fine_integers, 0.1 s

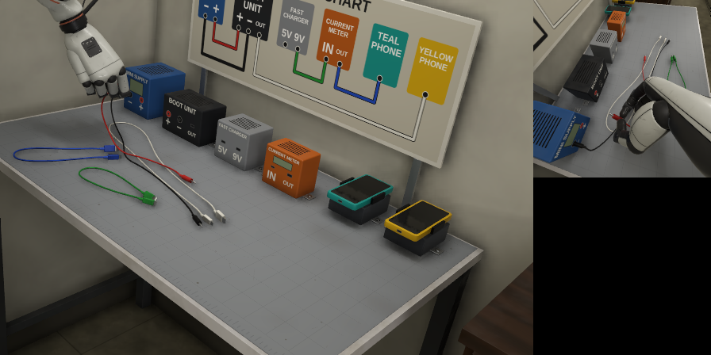R 530 515 112, 34 48 -81, 31 -87 -38, 0, tips 24 53 155, 26 78 157, 9 64 89, -15 61 80, -31 59 73. Base. Camera 128 -1012 674, 45 78 -44, 89 -44 14
53034,51519,11211,-25998,-3164,-5730,0,2412,5296,15517,2619,7832,15667,934,6417,8888,-1466,6082,7967,-3109,5939,7250,0,0,0

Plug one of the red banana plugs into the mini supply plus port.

52512,54085,8303,-25920,-3204,-5706,16,2575,6197,15108,2767,7052,15211,931,6420,8881,-1497,6105,7918,-3045,5876,7316,16,9,-2
